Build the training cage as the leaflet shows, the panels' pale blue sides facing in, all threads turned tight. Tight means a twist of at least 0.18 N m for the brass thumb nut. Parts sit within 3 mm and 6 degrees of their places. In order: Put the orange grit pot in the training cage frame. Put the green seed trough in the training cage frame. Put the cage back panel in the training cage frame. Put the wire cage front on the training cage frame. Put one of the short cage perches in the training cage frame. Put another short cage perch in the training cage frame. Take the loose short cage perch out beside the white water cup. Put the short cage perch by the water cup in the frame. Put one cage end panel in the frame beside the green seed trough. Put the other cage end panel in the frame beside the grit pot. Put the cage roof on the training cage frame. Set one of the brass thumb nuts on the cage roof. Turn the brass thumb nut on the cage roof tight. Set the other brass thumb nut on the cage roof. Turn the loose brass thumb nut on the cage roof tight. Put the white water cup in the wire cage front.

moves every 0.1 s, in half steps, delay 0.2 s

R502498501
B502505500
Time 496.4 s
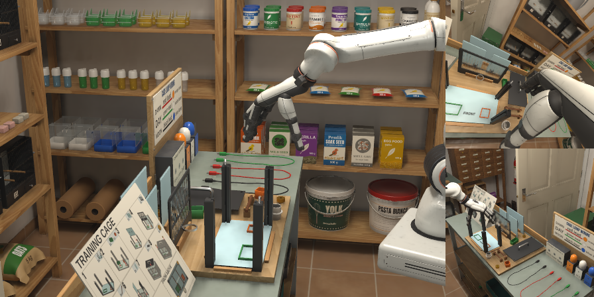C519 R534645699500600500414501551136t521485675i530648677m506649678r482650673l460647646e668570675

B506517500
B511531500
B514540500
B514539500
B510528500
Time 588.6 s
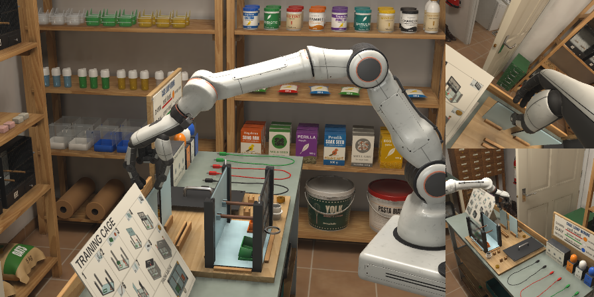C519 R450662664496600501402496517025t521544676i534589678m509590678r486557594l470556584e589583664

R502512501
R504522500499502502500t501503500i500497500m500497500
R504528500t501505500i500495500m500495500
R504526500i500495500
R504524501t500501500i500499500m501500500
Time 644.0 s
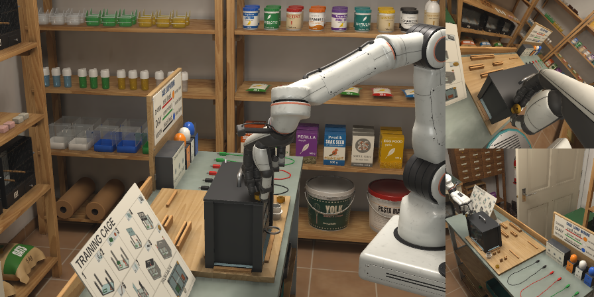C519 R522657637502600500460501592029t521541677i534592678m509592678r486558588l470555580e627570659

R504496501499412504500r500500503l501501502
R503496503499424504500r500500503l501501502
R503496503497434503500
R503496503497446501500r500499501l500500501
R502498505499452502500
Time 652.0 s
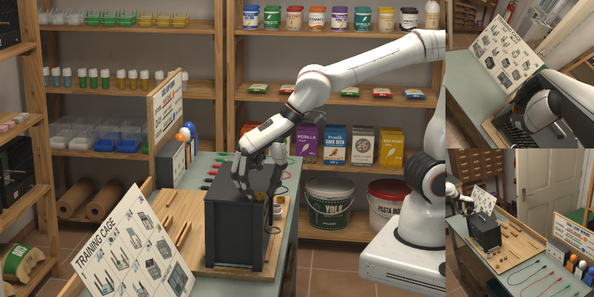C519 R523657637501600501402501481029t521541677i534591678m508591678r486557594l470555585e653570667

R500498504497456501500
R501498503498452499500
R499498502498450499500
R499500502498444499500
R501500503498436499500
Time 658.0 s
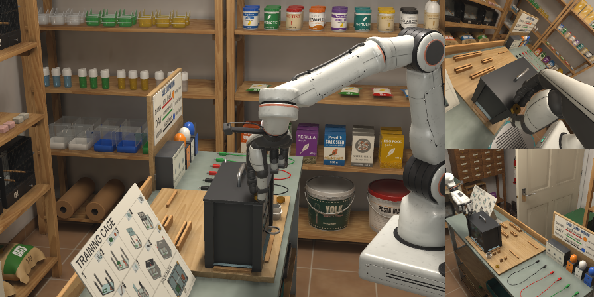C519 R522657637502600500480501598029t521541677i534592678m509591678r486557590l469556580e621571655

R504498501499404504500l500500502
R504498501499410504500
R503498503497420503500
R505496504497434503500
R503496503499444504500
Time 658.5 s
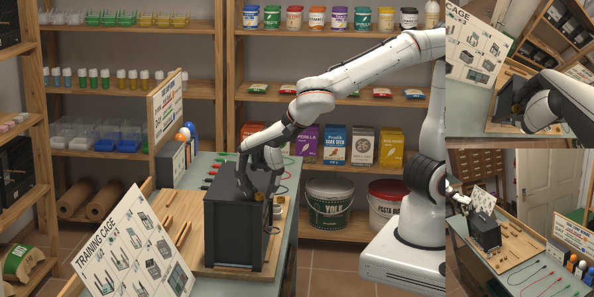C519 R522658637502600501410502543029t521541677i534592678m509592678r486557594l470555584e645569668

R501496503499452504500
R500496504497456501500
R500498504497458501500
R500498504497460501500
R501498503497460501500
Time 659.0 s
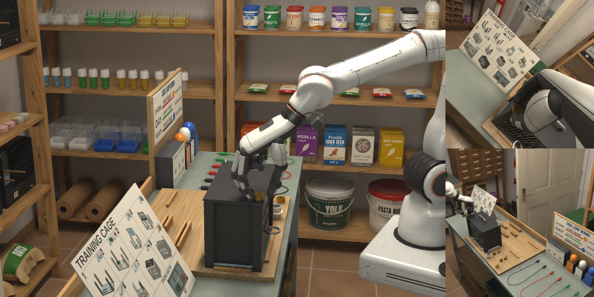C519 R523657637501600501400501491029t521541677i534592678m509592678r486557594l470555585e653570668

R501498503497460501500
R501500503498458499500
R501500503498454499500
R501498503498450499500
R499498502498446499500
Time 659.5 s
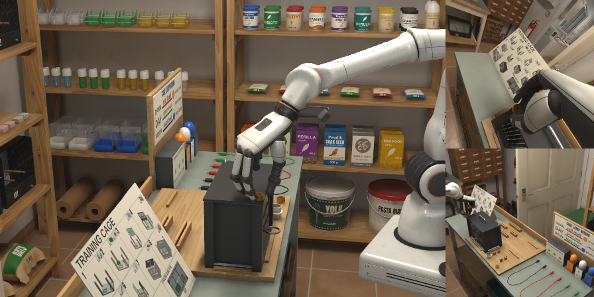C519 R523657637501600501411501454029t521541677i534592678m509592678r486557594l470555585e650570665

R499500502498440499500
R501502503498432499500
R501502503498426499500t500502500i500498500m500499500
R501502503499420497500t500506500i500494500m500495500
R500504504500416496500
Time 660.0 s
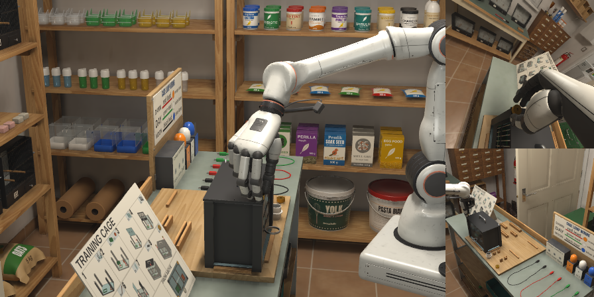C519 R522657637499600500449500414029t521541677i534592678m509592678r486557594l470555585e636569664

R499502504500444496500t500502500i500494500m500495500
R499500502499478497500t500504498i500498499m500499499
R504498501499496497500t501518494i499492497m500494497r500500497l500501498
Rt502530490i497487495m499489495r500500496l501501496
Rt504536487i497484494m499486494r500500496
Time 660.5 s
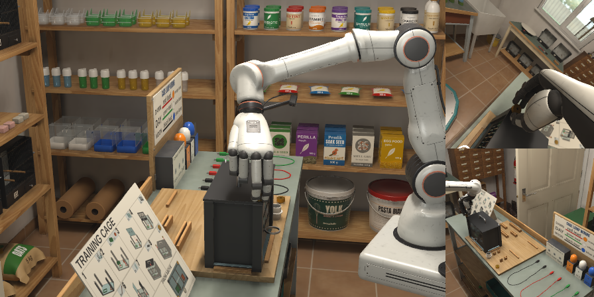C519 R522658638499600500503500400021t522544677i534586678m509586678r486557594l470555585e617571665

R503498499500508500500t505538484i497482493m499484492r500500496l501501496
R503498499500520500500t504536485m500485493r500500496l501501496
R505498498500546500500t503534486i497484494m500486494r500501496
R505496498500572500500t502533487r500501496l500501497
R505496498499582502500t501532488i496485495m500487495r500501496l500501497
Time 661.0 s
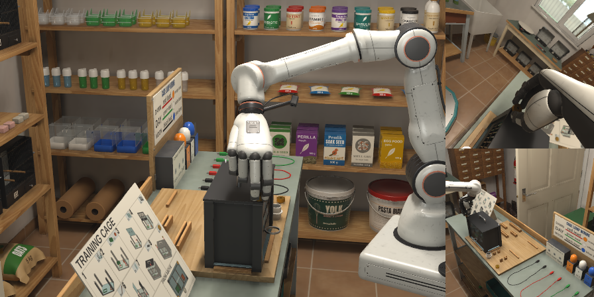C519 R522658638500600500496500400015t523548676i534584677m508585676r486557587l470557578e619571666

R505496498499580502500t501530489i496486495m500488495r500501496l500501497
R503496497501572503500t501529489l500501497
R503498497501564503500t501526490i497487495m500489495r499502498
R503498499501558503500t501526491i498487496m500490496r499502498l500501499
R503498499501552503500
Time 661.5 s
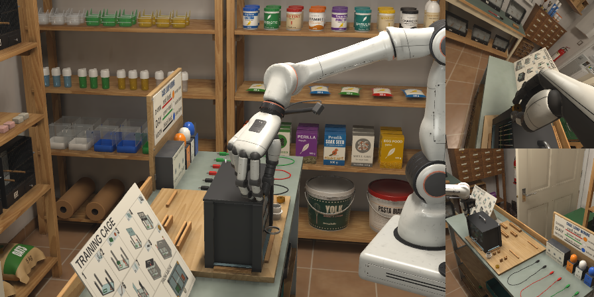C519 R522658638502600500433501426016t523548676i534585678m508585677r486559581l469558574e640569664

R503498499501548503500r500501499
R503498499501546503500
R503498499499542502500t500525492i497488496
R503498499500540500500t500524492
R503498499502542501500t500523492i497489496m500490496
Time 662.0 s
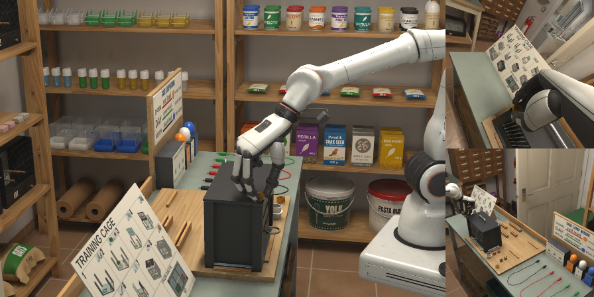C519 R523658638501600500406501467016t523548676i535585678m508586677r486561580l469560572e652570666

R502498501502544501500t501522492
R502498501500548500500m500490496
R500498500500552500500
R500498500503560499500
R502498501503568499500t501523492i497488496
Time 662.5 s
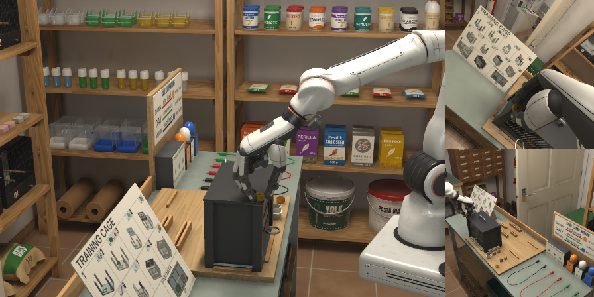C519 R523658637501600499400501507016t522548676i534585678m508586677r486561580l469560572e653570669

R499498502502576501500m500489496
R499498502503588499500
R499498502501596498500
R497498501501602498500
R499498502501606498500
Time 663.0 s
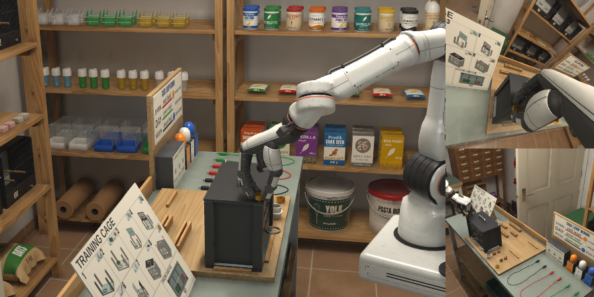C519 R523658637500600499427501569016t523548676i534585678m508586677r486561580l469560572e639569665

R499498502501606496500
R500498504501604496500
R501498503499606497500t499522492m500490495
R501498503499596497500t499515495i498492497m500494497
R503498503499564497500t500504499i500498499m500499499
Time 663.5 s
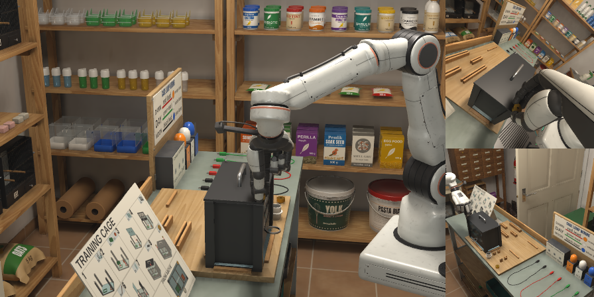C519 R522658637500600500517500599016t523548676i534585678m508586677r486561580l469560572e612574651

R504498501500532500500t500499500i500501500m500501500
R504498501500512500500i500502500m500501500
Rt500499500i500502500m500502500
Rt500499500i500502500m500503500
Rt500497499i500504500m500504500
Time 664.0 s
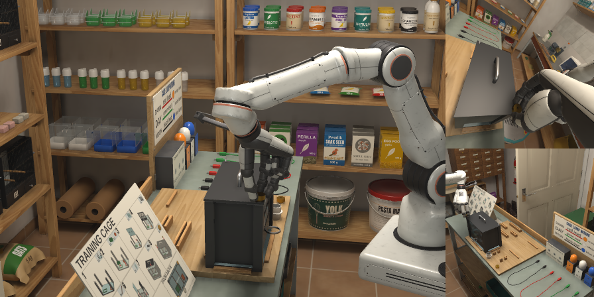C519 R522658638500600500564500577021t522545677i534587678m508587677r486561580l469560572e599579648

Rt501497499m500502500
R502498501500488500500t500497500r500499502l500499502
R502496501500450500500r500496504l500500504
R504494500500414500500m500501500r500497509l500499505
R506494500500402500500t499500500r500500506l501497508
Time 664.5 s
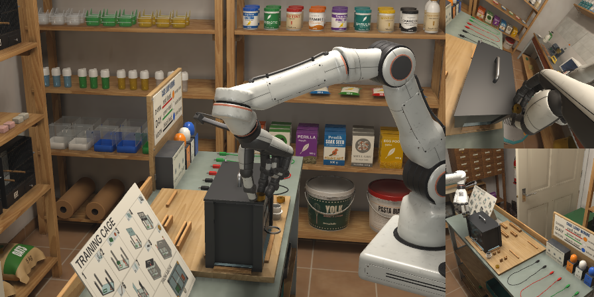C519 R522658638500600500561500579028t523542676i534592678m508591677r486560580l469559573e600579648

R504494501499398502500r500500504
R502496501499398502500r500500503l500499503
R504496500499400502500r500499504l501500502
R504496501499400502500l501500502
R504496501499400504500r500500503
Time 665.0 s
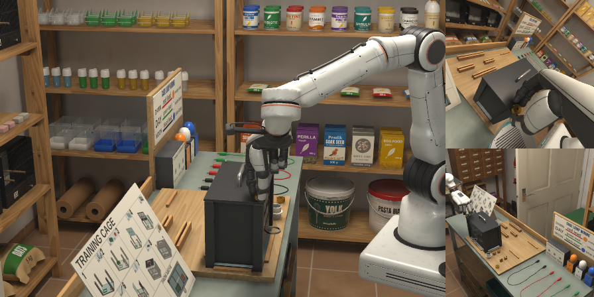C519 R522658637502600500476501597030t522541676i534592678m508592677r486557589l469556582e622571656

R503496503499404504500
R503496503499412504500
R503498503499424504500l500499501
R503498503497436503500
R503496503497446503500
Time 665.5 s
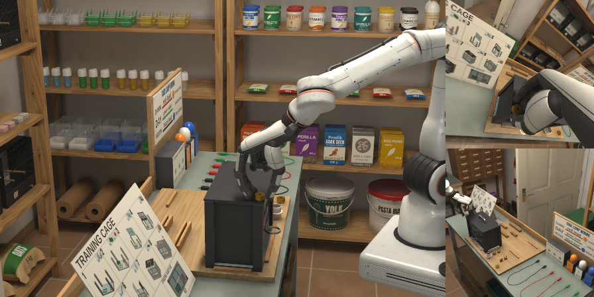C519 R522658637502600501409502540030t522541676i534592678m508592677r486557594l470556584e646569668

R503496503499452504500
R501498503499456502500
R500498504497460501500
R500498504497462501500
R500498504497460501500
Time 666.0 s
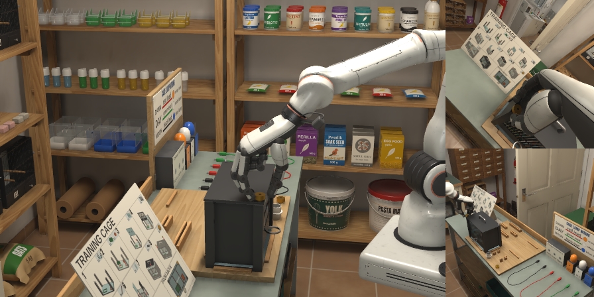C519 R523657637501600501401501489030t522541676i534592678m508592677r486557594l469555585e653570668

R500500504498458499500
R501500503498456499500
R499498502498454499500
R499498502498450499500
R501498503498444499500
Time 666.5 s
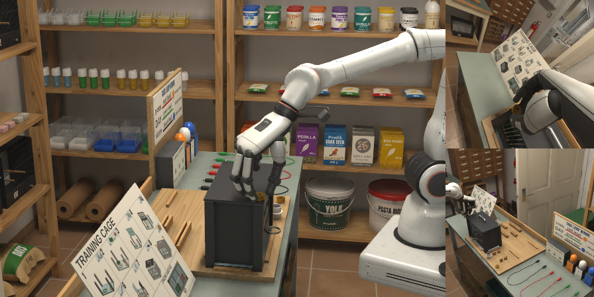C519 R523657637500600501412501452030t522541676i534592678m508592677r486557594l469555585e649570665

R501500503498438499500
R501502503498432499500
R500504504499426497500t500502500i499497500m501498500
R499504504499420497500t500504500i499495500m501496500
R499504504499420497500
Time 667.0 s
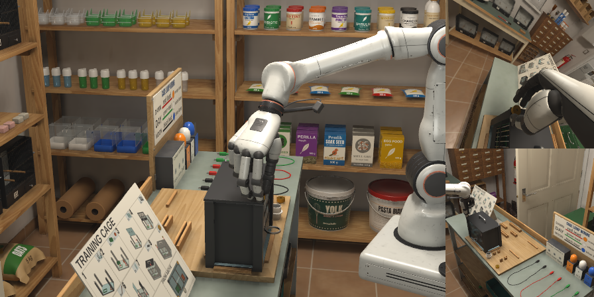C519 R522657637499600500452500412030t522541676i534592678m508592677r486557594l469555585e635569664

R501502503500450496500t500499500i500495500m500496500
R502500501500484496500i500496500m500496500
Ri501500500m500496500
Rt501514497i499494498m499496498r500500498l501501498
Rt502526492i498488495m499492495r500500496l501501496
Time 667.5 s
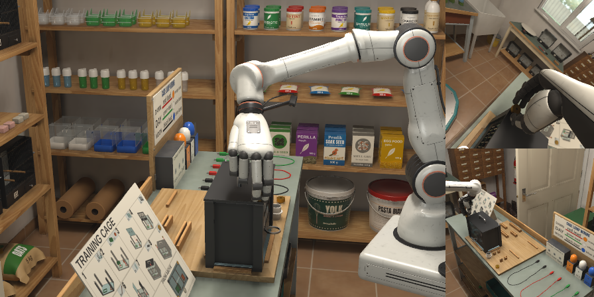C519 R522658638499600500503500400023t522542676i534586678m509586677r486557594l469555585e617571665

Rt502524493m499492496r500500496
R504498501500504500500t503526491i498487495m500491496r500500496l501501496
R504498501500514500500t503527491i497486495m500490496r500500496l501501496
R504498500500536500500t504528490i497485495m500489495r500500496
R504498500500564500500t504530490i497484495m499488495r500501496l500501497
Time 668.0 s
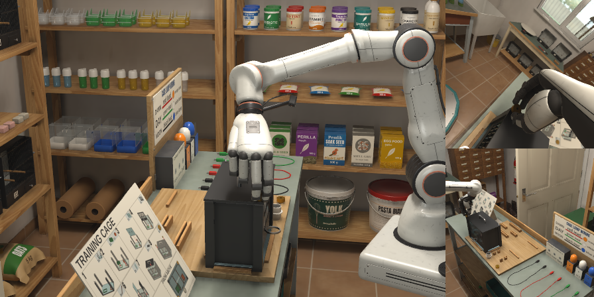C519 R522658638500600500501500400017t521546676i534585677m509584676r486557589l470556580e617571666

R504498500499580502500t505534487i497482494m499486494r499501496l500501497
R504498500499582502500t505537485i496480493m499485493r499501496l500501497
R504498500501576503500t505536486i496481493m499486494r499501497l500501497
R503498497501566503500t505534487i497482493m499487494r500502498
R503498497501558503500t505532488i497482493r500502498l500501498
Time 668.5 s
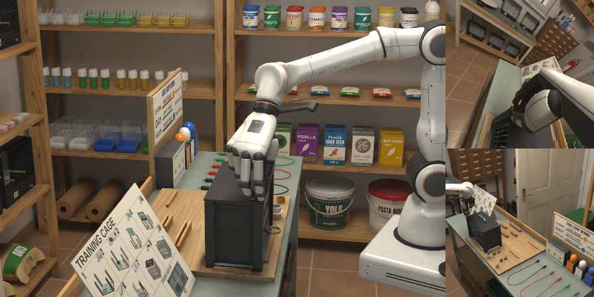C519 R522658638502600500447500416016t521546676i534585678m509583676r486558583l470558575e635569664

R504498500501554503500t505530489i497484494m500489495
R504498500501550503500t505529489r499502499
R503498497501546503500t505528490m500490496
R503498497501544503500
R503498497502542501500
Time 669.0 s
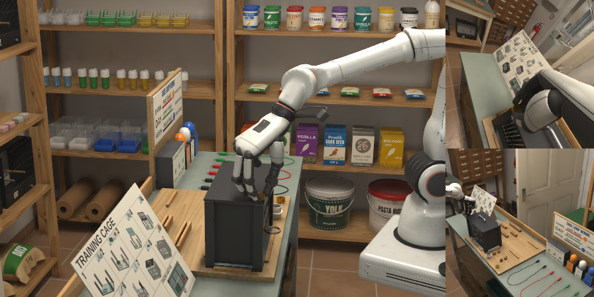C519 R522658638501600499410501456017t521546676i533585678m508583676r486560580l469560572e649570665

R503498497500542500500
R503498497500542500500
R503498497502544501500
R501498496502548501500
R501498498500554500500
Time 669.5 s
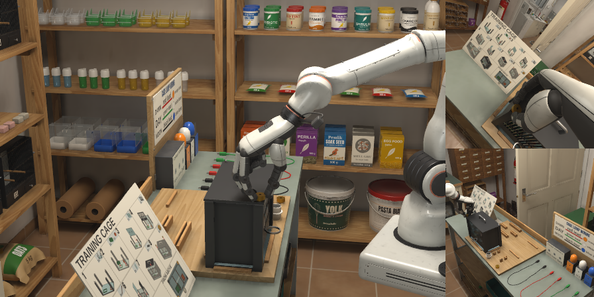C519 R523658638501600499400501496017t520546676i533585678m508584677r485561580l469560572e653570668

R501498498500564500500
R501498496503572499500
R500498496503584499500
R499498497501594498500
R499498497501600498500
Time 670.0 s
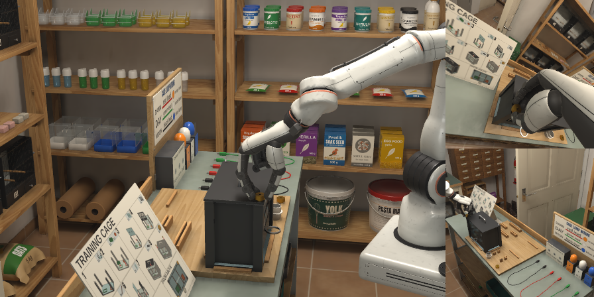C519 R523658638500600499413501549017t521547676i533585678m508584677r485561580l469560572e646569668

R499498497501604498500
R498498499501604496500t504527491
R500498500501604496500
R500498500501606498500
R500498500501602498500t503523492i498486495m500491496
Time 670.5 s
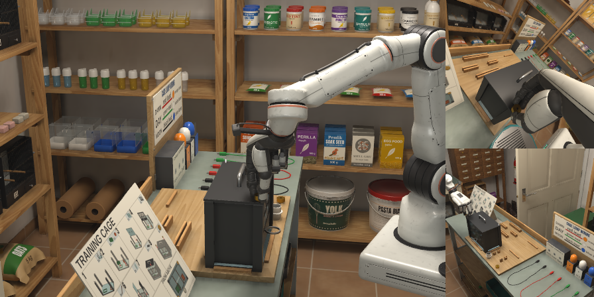C519 R522658638500600499490501599017t521546676i533585678m508584677r485561580l469560572e620571655

R499498502499576497500t501510497i499494498m500496498
R501498503499544497500t500499500i499500500m499500500
R501498503498520499500t500499500i499501500m500501500
Rt500499500i500502500m500502500
Rt501499500i500502500m500502500
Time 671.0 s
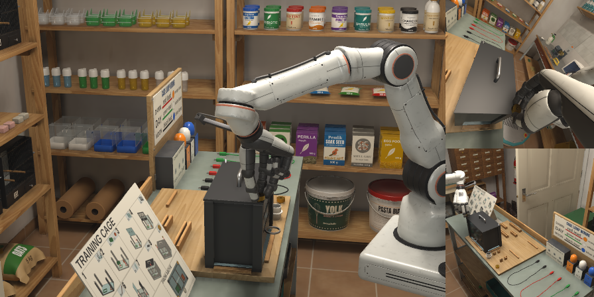C519 R522658637500600500562500579019t521545676i533586678m508584677r485561580l469560572e600579648

Rt501497500i500503500m500503500
R502498501500496500500t501497500
R504498501500466500500t500499500i500503500m500503500r500499502l500499502
R504496501500426500500m500503500r501496505l500498505
R504494500500402500500r501497509l501496506
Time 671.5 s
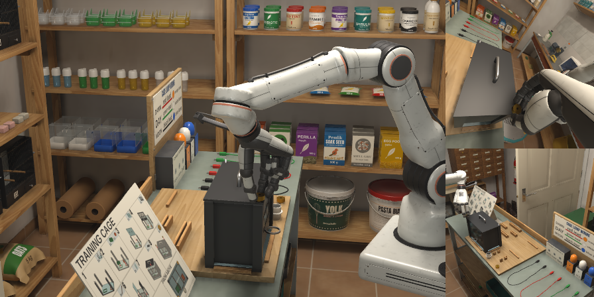C519 R522658637500600499563500578027t521541676i533590678m508588677r485561580l469560572e599579648

R504492500501398503500m501501501r500500506l501498507
R504494500501398503500r500500504l501500504
R504496500499400502500r500500503l500501504
R504498500499400502500r500500503l501500502
R504498501499398502500m500501500r500500503l500500502
